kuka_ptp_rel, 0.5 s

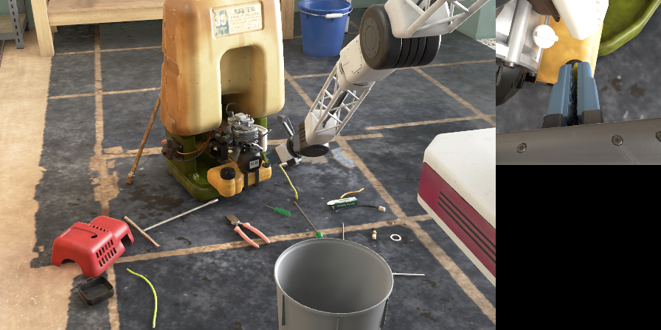R joints -1 91 31 17 -81 -29 -123, 1172 113 130, 61 49 -62, 60 -80 -4, 4. Camera -475 586 1047, 85 -20 -48, -23 -97 0

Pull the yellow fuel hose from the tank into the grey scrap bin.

PTP_REL {A1 -0.01, A2 -3.12, A3 2.36, A4 1.13, A5 0.67, A6 -0.05, A7 -0.76}
GRIP(0.1)
